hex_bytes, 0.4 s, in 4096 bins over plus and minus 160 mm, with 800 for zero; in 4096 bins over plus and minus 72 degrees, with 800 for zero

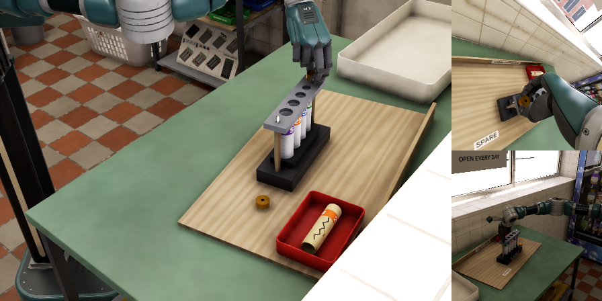R 150 569 980, -1 100 0, 26 0 -97, 21, tips 15 29 124, 24 64 125, 6 65 126, -10 43 56, -22 42 51. Base. Camera 748, -3 61 79, 100 5 0

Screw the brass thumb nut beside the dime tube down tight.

7F68138048057F867BB847F878B81680C85280D801857813800800800800800800800800800
